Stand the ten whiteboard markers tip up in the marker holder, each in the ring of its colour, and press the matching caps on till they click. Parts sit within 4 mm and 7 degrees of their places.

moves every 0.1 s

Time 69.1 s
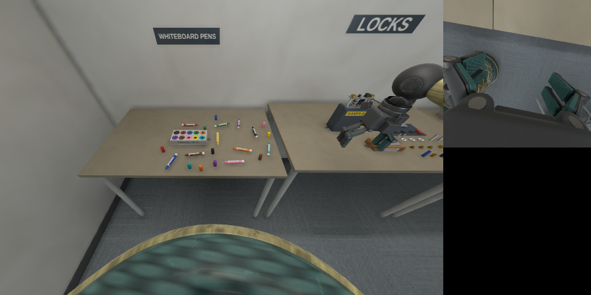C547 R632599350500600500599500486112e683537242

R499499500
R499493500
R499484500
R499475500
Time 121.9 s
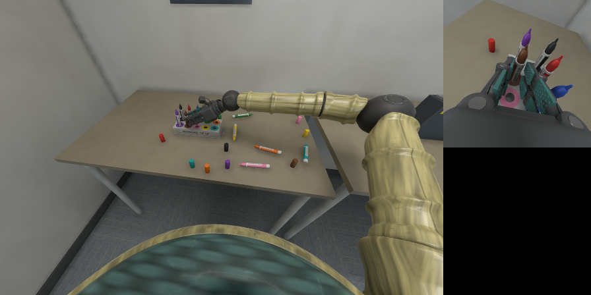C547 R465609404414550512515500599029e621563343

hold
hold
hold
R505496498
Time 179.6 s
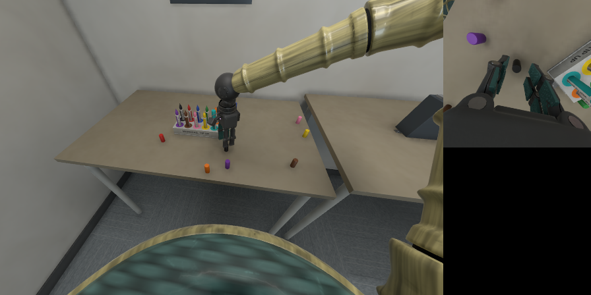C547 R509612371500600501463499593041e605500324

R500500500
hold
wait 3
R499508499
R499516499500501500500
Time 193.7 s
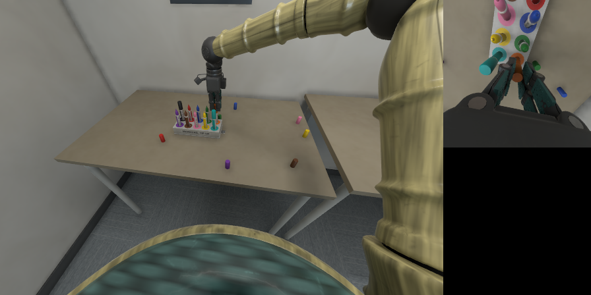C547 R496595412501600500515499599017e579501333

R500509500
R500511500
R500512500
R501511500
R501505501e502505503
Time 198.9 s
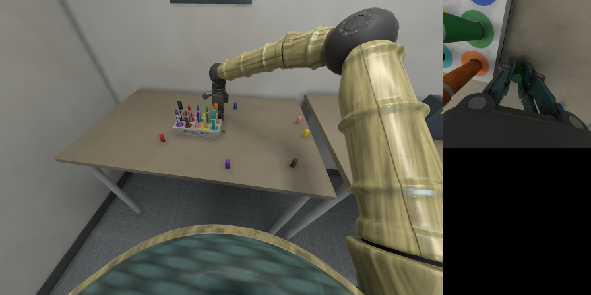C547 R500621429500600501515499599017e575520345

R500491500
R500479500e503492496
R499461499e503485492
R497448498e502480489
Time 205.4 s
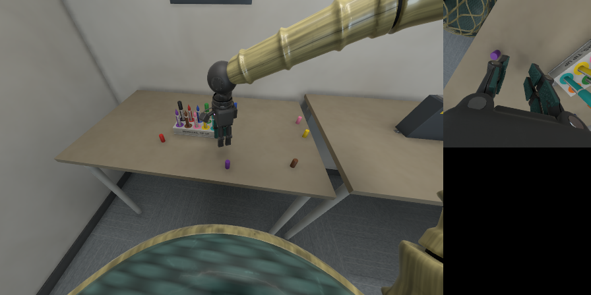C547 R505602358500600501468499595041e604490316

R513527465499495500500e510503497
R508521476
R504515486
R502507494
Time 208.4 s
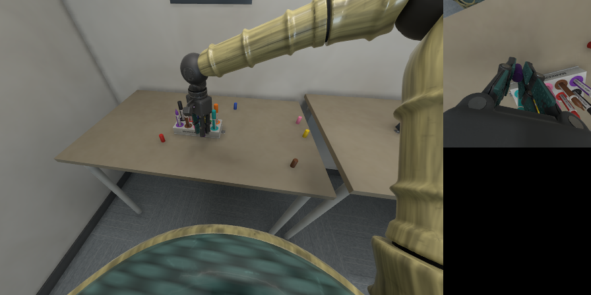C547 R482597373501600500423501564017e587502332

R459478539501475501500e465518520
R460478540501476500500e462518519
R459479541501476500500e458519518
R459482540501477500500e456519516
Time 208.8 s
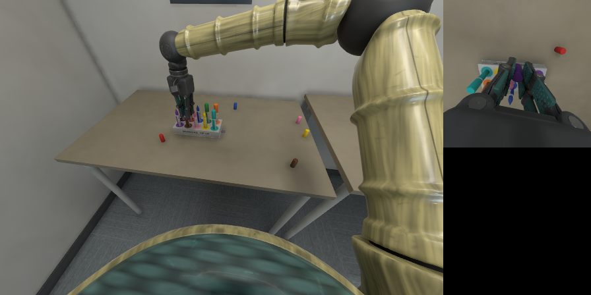C547 R464587391500600500405501532017e571510340

R462488537501483500500e456518513
R466494532501490500500e459516509
R476502523501495501500
R486507513
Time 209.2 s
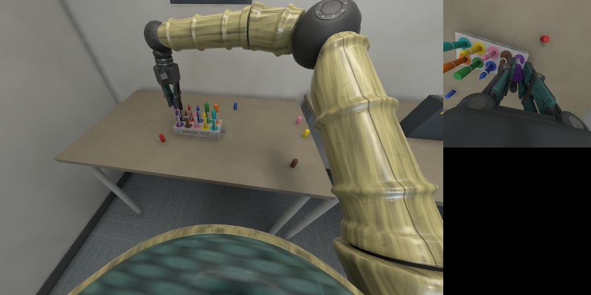C547 R451584403501600499401501515017e554517344

R495506506
R499502502501500500500
hold
hold
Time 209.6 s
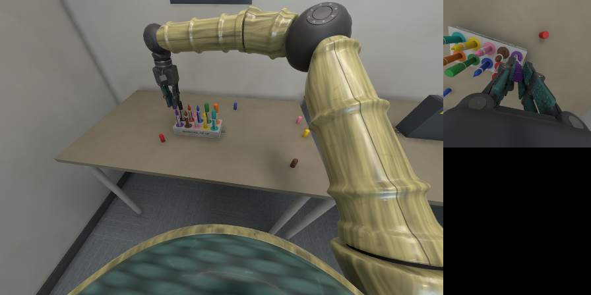C547 R449586405500600500401500514017e552518345

R500500500
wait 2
R501502501
R502504502501501499500
R501506501
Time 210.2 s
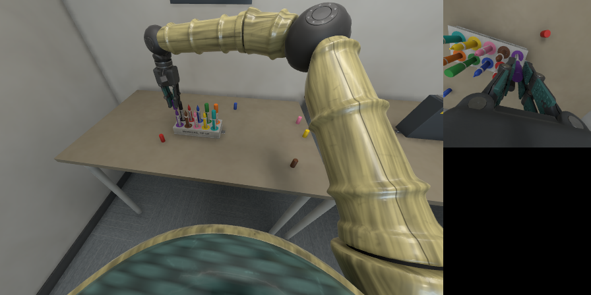C547 R449587406501600501401501515017e552518345

R500508500500500500500
R500513500
R500516500
R500515500
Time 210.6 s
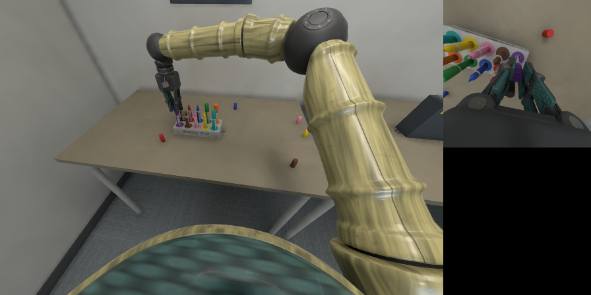C547 R449593406501600501401500515017e552520346

R500512499e501508504
R500511499
R500510500
R500510500
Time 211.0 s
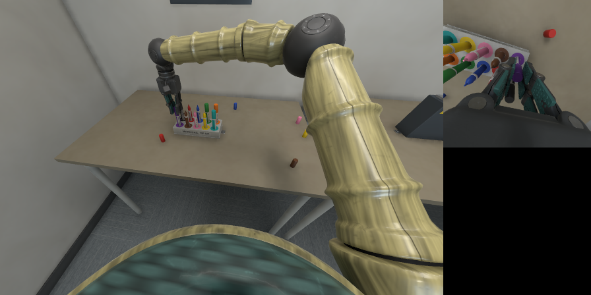C547 R449595406500600501401500515017e553522347

R500512500
R500513500
R500512500
R500506500
R500499501
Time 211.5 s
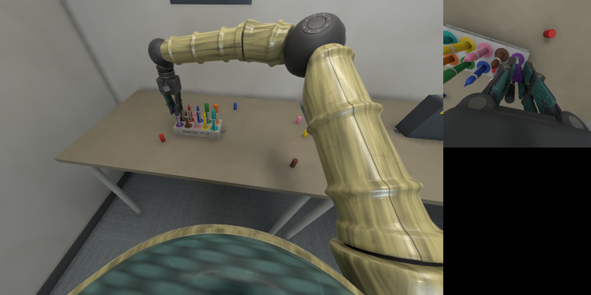C547 R449595406500600501401500515017e553522347

R500493501
R500488500
R500490499
hold
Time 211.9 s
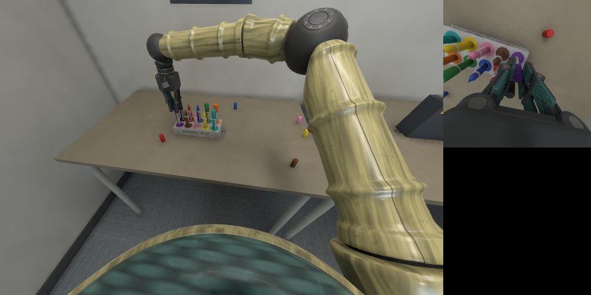C547 R449592406500600501401500515017e552520346

hold
hold
hold
hold
hold
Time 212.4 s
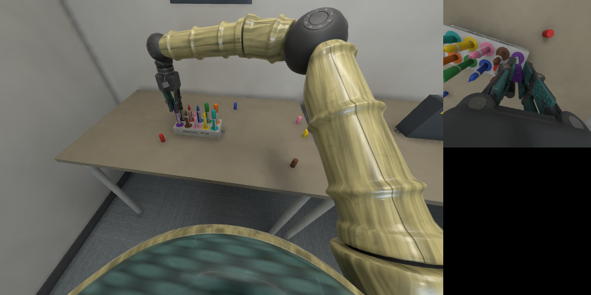C547 R449592406501600501401500515017e552520346

R500506499
R500511499
R500510500e501506503
R500505501500500500513e501506503
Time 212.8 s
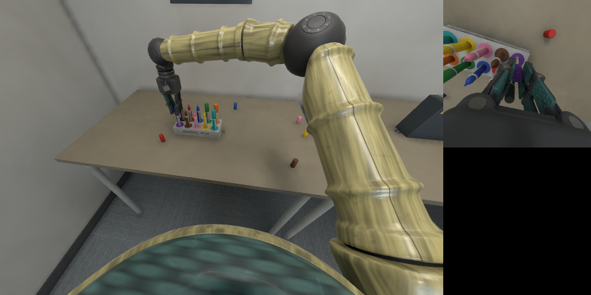C547 R449595406500600501401500515017e553522346

R500502500
hold
hold
R500497500
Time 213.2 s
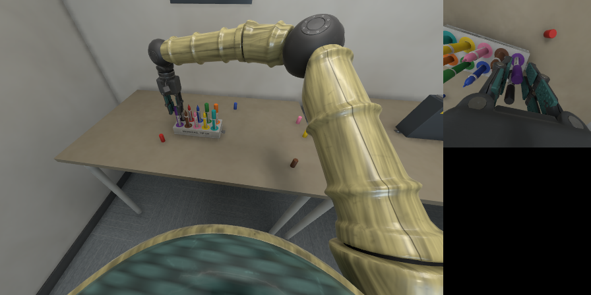C547 R449596406501600501401500515030e553522347

R500489500
R498479498500499500500
R492469492500495500500
R484467483500490500511
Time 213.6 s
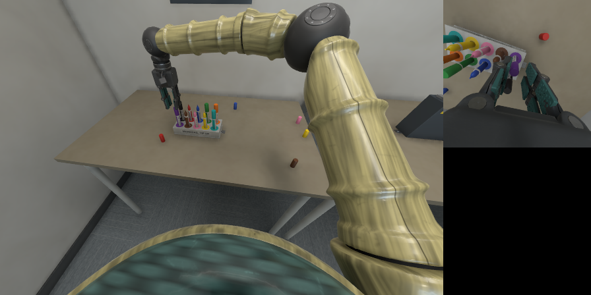C547 R447586404500600501400500510030e552519345

R473483472500485500500e487494496
R465504464500481500500e483503500
R466530466500479500500e482513505
R472547472499478500500e485522509
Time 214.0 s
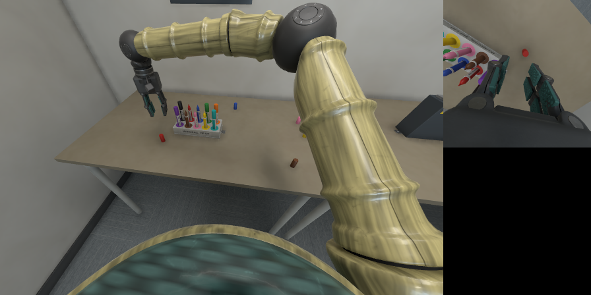C547 R434591390500600501402501481041e545519345

R483554482499481500500e490528512
R492550491500486500500e496526511
R497537496500492501500
R499523498
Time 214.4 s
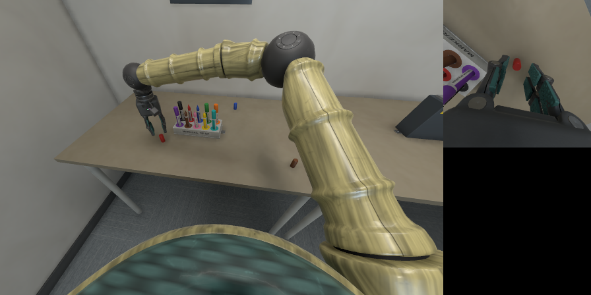C547 R430610386500600501407500464041e542529349

R500511500500499500500
hold
hold
hold
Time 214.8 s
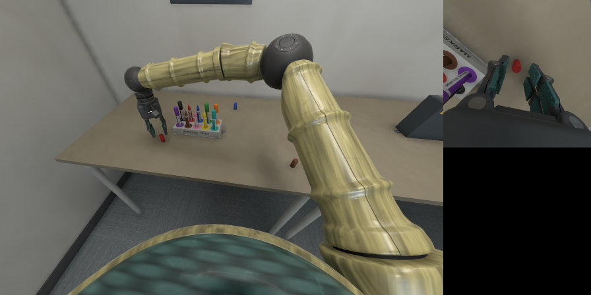C547 R430612386500600501407501463041e542530349

hold
R500500500
hold
hold
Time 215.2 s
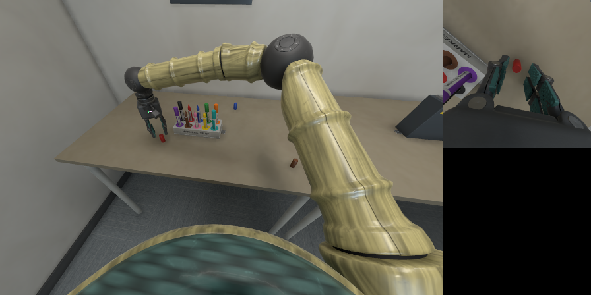C547 R430612386500600501407501463041e542530349

hold
hold
hold
hold
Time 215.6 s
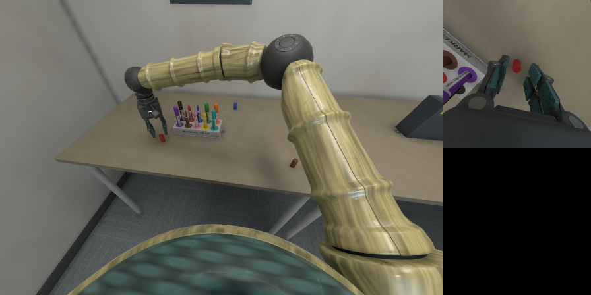C547 R430612386500600501407501463041e542530349

hold
R500508500
R501516500
R501519500
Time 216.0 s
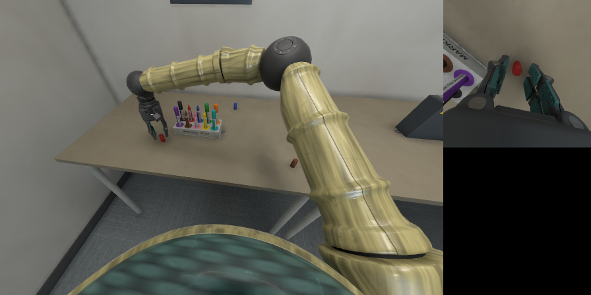C547 R430616386500600501407501463041e542532349

R500518500500500501500e501511504
R500514499e501511504
R500509499499500500460
R500503500
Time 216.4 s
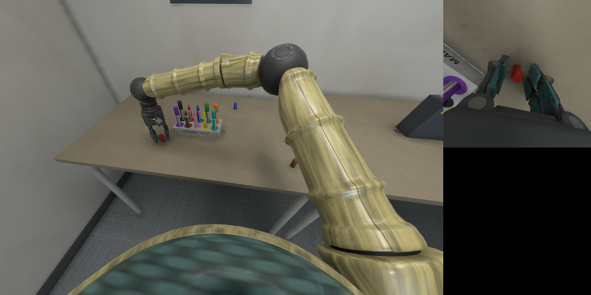C547 R430621386500600500407500463041e542535351

R500501500
hold
hold
hold
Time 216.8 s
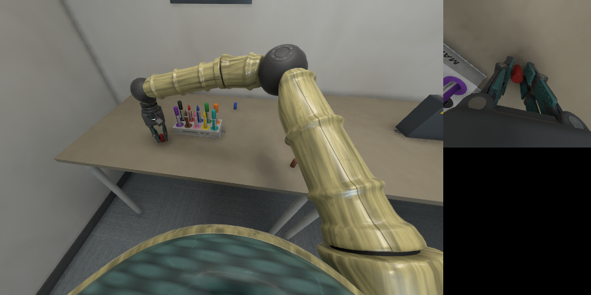C547 R430621386500600500407500463018e542536351

hold
hold
R500498500
R500490500
R501480500501503500500
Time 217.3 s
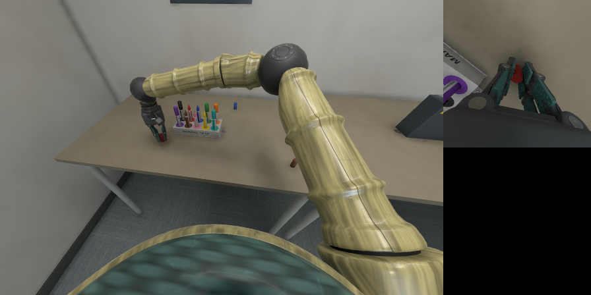C547 R430620386500600500407500463017e542535351

R502466501500511500500
R504458503500521500500e503476491
R506458506500530500500e503474490
R508462508500536500500e502474489
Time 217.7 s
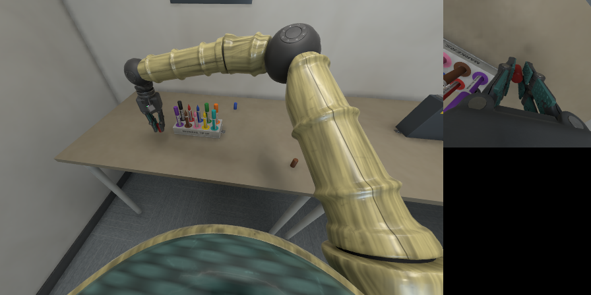C547 R432604388500600500400500491017e543525347

R510465510500539500500e502474488
R512468512500538500500e502476488
R515470515500538500500e503477489
R517472518499539500500
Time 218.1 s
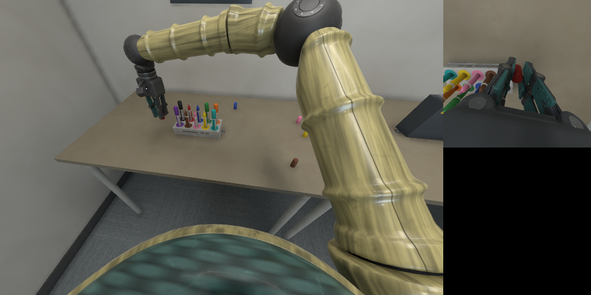C547 R437590393500600501412500547017e545514342

R519475519500538500500
R522478521500538500500
R523481522500538500500e505487492
R524484523500539500500e505490494
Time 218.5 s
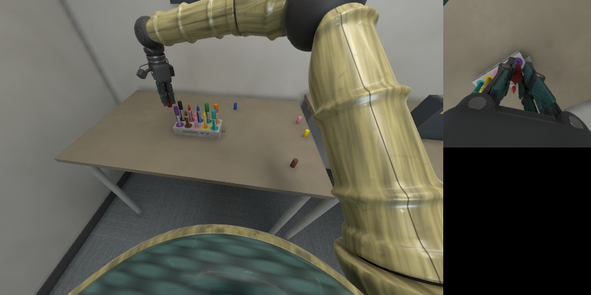C547 R446580402499600500452499588017e547506338

R525491524500538499500e504492495
R526497525500537499500
R525509524500531500500
R523518522500523500500
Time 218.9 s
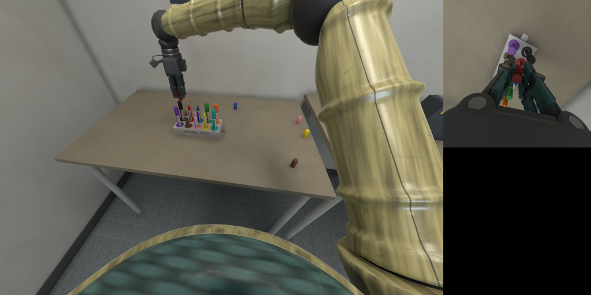C547 R457579412500600500504500600017e549504336

R517519516500513500500
R509515509
R504509503
hold
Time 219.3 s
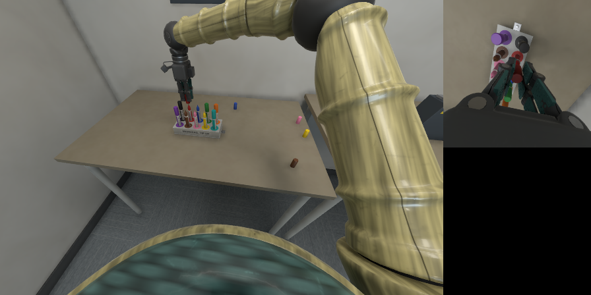C547 R462586417500600500515500599017e550507338

R500499500
hold
hold
hold
hold
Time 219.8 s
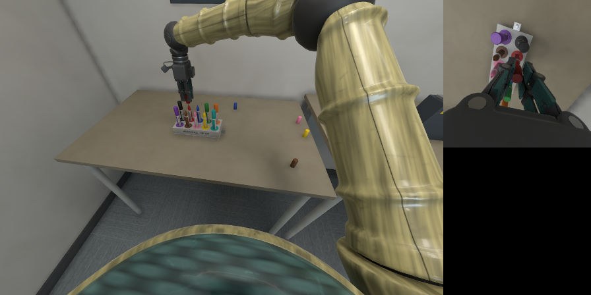C547 R462585417500600500515500599017e550506338

R499506499
R499512499501500499500
R499516500e500506504
R499516500
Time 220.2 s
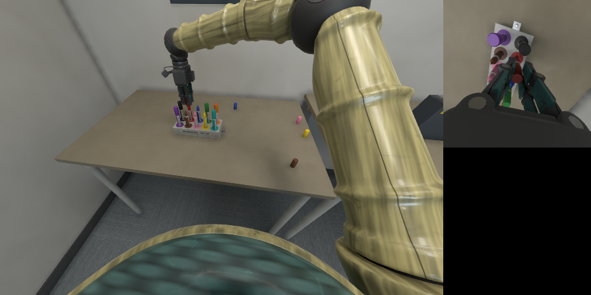C547 R462591417501600501515499599017e550508339

R500515500
R500513500
R500510500
R501509500
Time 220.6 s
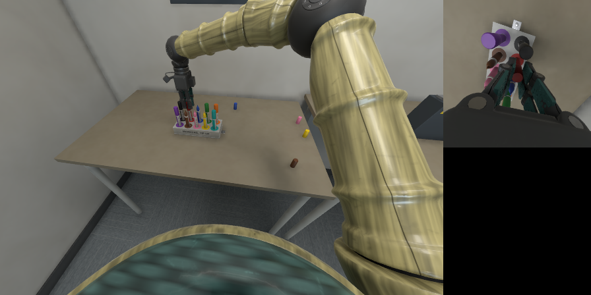C547 R462595417500600501515499599017e550510340

R500509500
R500511500
R500512500
R500511500
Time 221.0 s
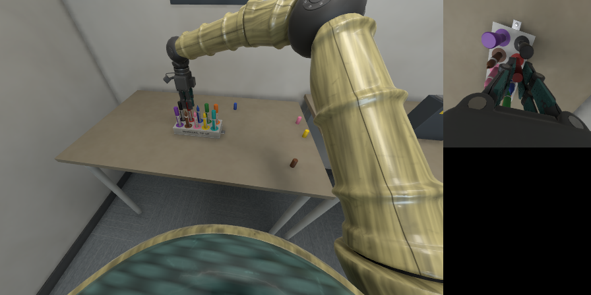C547 R462596418500600501515499599016e550510341

R500505500
R499498500
R500492500
R500488500
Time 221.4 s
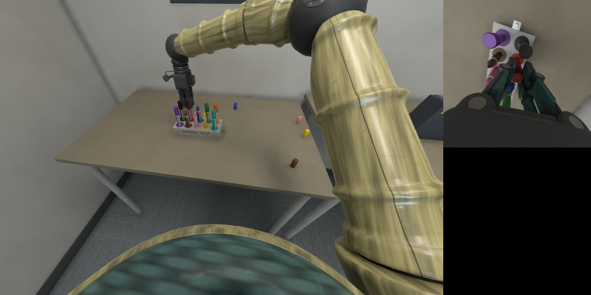C547 R462593417501600501515499599016e550509339

R500490500
R500497500
hold
hold
hold
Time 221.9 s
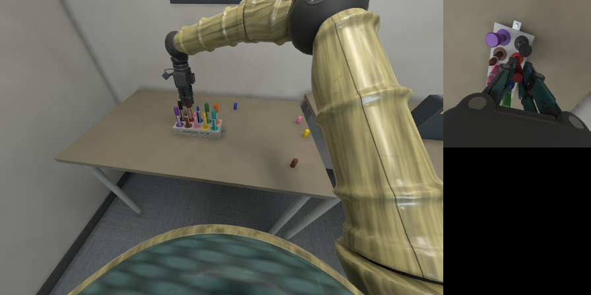C547 R462592417500600501515499599016e550508339

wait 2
R500505500
R500510500e502506504
R500509500
R500505500500500500513
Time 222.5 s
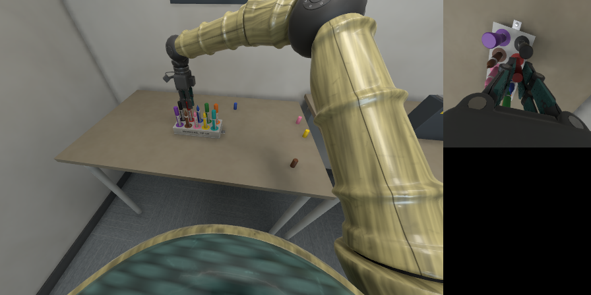C547 R462595417500600501515499599016e550510340

hold
hold
hold
R500499500
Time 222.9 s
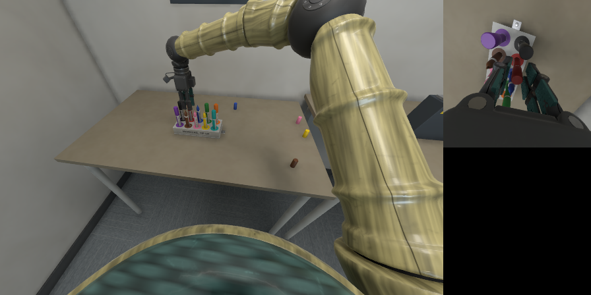C547 R462596417500600501515499599029e550510340

R500490500
R502480501
R507466504500501500500
R514459509500504500511
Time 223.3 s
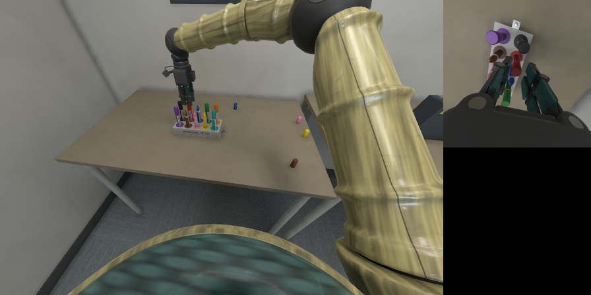C547 R463588418501600501515499599030e550507338

R526467519500507500500e512495497
R538484527500509500500
R547505534499511500500
R550517535500513500500
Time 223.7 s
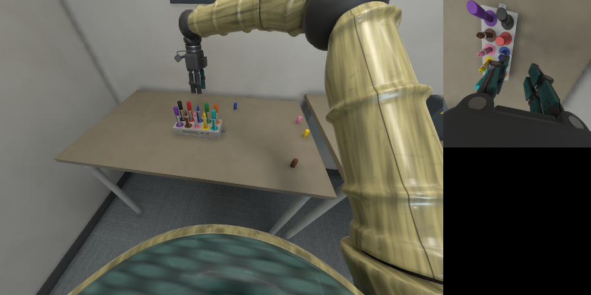C547 R478579429500600500528500596040e556507339

R548525534500513500500
R548528534500513500500e519523513
R548530534500513500500e518525513
R548530534501512500500e515525512
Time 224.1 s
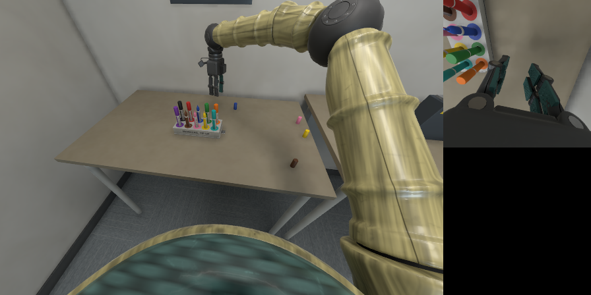C547 R499591444500600500547500589041e564517344

R546530532501512500500e512526512
R544531531500512500500e509529512
R539530528500509499500e507529511
R533527523501505499500
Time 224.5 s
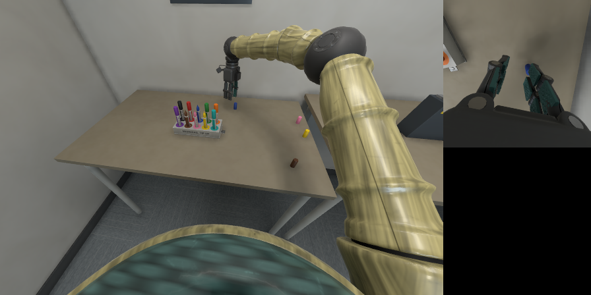C547 R516602456499600499559501580040e568529350

R522521516
R512515509
R504508504
hold
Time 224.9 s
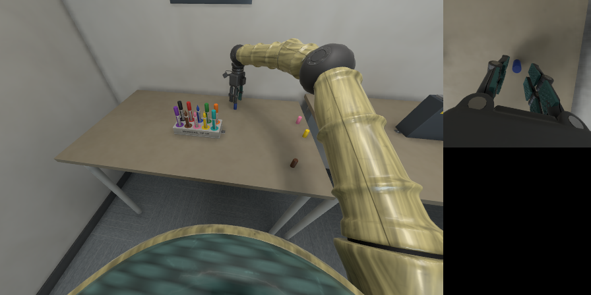C547 R525611462500600500562500579040e569536352

hold
hold
hold
hold
hold
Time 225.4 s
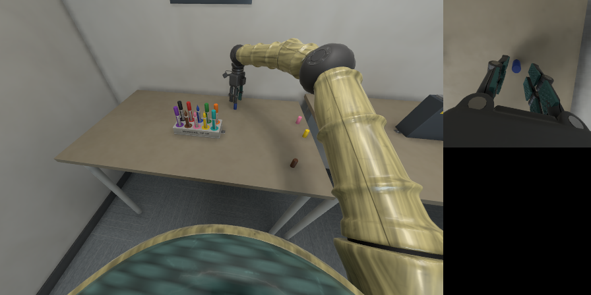C547 R525611462500600500562500579040e569535352

R500508499500501500500
R500517499
R500521499
R500518499
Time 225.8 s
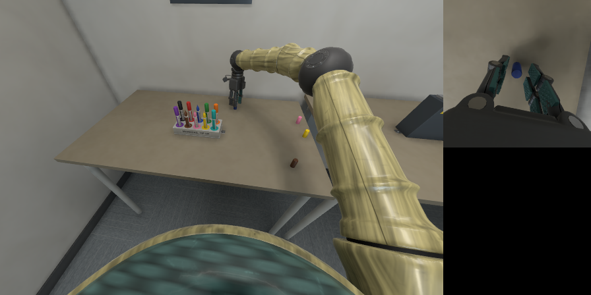C547 R525618462500600500562500578041e570537352

R499513499
R499509500500500500460
hold
R500501500
